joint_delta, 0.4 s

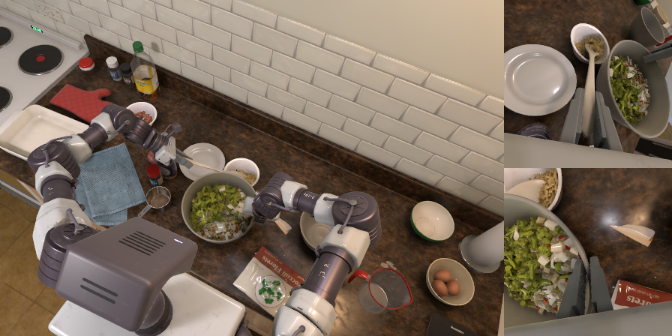R joints 87 11 -119 96 -48 -17 156, 505 4 91, 20 20 -96, 28 -95 -14, 10. L joints 46 54 -51 73 -62 19 52, 550 279 125, 23 -69 -68, -76 -57 31, 15. Torso joints 937. Camera 24 -150 1223, 48 19 -86, 46 -89 6

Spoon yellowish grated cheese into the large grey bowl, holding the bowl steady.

R502493499499491496510490 L499500501499501503499486
